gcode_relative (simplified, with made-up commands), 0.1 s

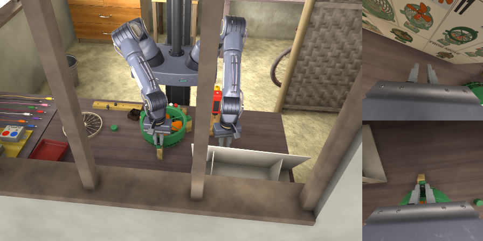R 606 -3 105, 0 0 -100, -2 -100 0, 13. L 582 279 92, 0 0 -100, 26 -97 0, 20. Base. Camera 1511 174 1085, -73 -7 -68, -10 99 1

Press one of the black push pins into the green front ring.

T1 G91 G1 X0.6 Y0.0 Z0.3 A0.0 B0.0 C0.0 S0.4
